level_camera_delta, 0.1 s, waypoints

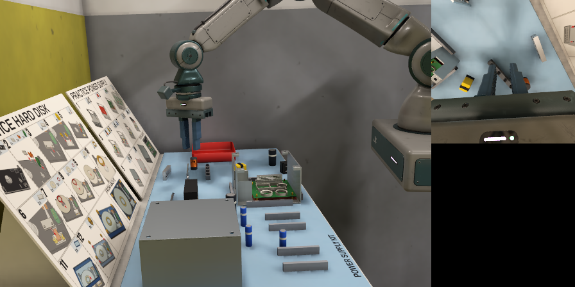R -71 261 1065, 1 100 0, -86 1 50, 21. Base. Camera 369, -1 24 97, 100 3 0

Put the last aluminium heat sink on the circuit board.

R453518526500471501501 B500500500
